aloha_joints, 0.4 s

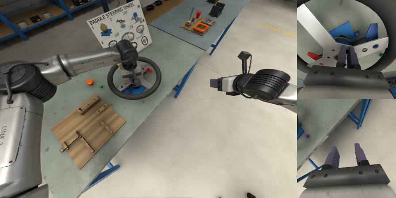R joints 99 74 -96 126 -115 61 47, 506 -329 183, 63 13 -76, 20 -98 0, 44. L joints 96 23 -100 85 -84 83 -105, 580 88 114, 1 0 -100, -24 97 0, 9. Torso joints 293. Base. Head 0 63. Camera 223 0 564, 45 0 -89, 0 -100 0
[1.678, 0.409, -1.750, 1.487, -1.466, 1.442, -1.840, 0.09, 1.721, 1.300, -1.672, 2.197, -2.005, 1.059, 0.817, 0.47, 0.293, 0.000, 0.000, 0.000, -0.001, 1.099]

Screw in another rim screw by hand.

[1.650, 0.412, -1.705, 1.486, -1.492, 1.470, -2.768, 0.20, 1.721, 1.300, -1.672, 2.197, -2.005, 1.059, 0.816, 0.47, 0.293, 0.000, 0.000, 0.000, -0.001, 1.099]
